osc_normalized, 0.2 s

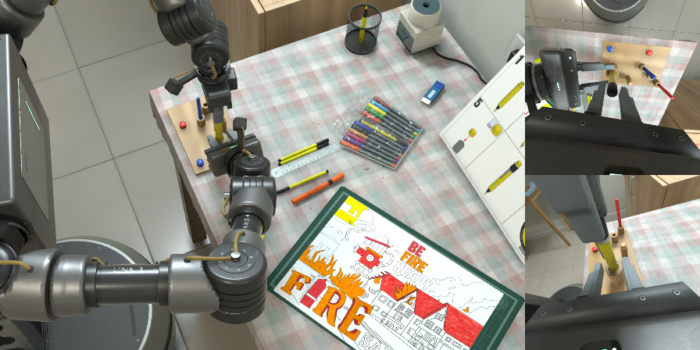R 484 106 831, -17 85 -50, 98 20 0, 34. L 481 117 915, 0 0 -100, -6 100 0, 26. Base. Camera 398 -760 2107, 10 51 -86, 98 -20 0

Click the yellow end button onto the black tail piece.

[0.037, -0.180, 0.000, 0.000, 0.000, 0.000, 0.38, 0.030, 0.007, 0.098, 0.000, 0.000, 0.000, 0.53, 0.000, 0.000, 0.000]
